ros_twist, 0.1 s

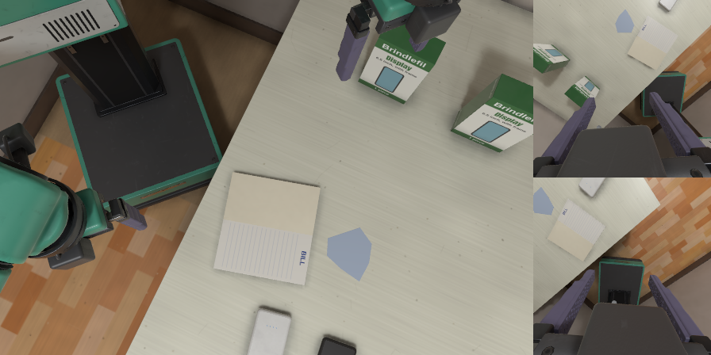R 450 24 386, 0 0 -100, 0 -100 0, 80. L 386 393 481, 1 -1 -100, 5 -100 1, 80. Camera 569 186 958, -20 8 -98, 35 94 1

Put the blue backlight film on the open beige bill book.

right_twist: {linear: {x: 0.000, y: 0.000, z: 0.000}, angular: {x: 0.00, y: 0.00, z: 0.00}}
right_gripper: {position: 0.080}
left_twist: {linear: {x: -0.072, y: 0.186, z: -0.096}, angular: {x: -0.15, y: -0.13, z: 0.68}}
left_gripper: {position: 0.080}
